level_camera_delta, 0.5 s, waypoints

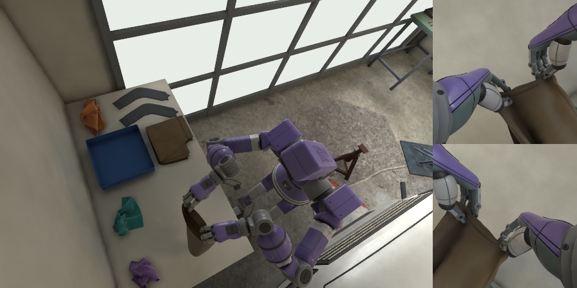R 42 977 232, -42 81 -40, -65 -58 -49, 0, tips 17 46 121, 26 57 126, 3 53 124, -13 50 122. L 103 973 129, -57 82 -11, 78 58 24, 0, tips 22 -44 123, 31 -58 126, 4 -53 124, -12 -51 121. Base. Camera 1469, 13 87 47, 99 -15 0

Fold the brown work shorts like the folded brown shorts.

R500500500t502526485i494479490m501491496r500500500 L500499500t498469483i489521491m500505496r500500500 B500500500
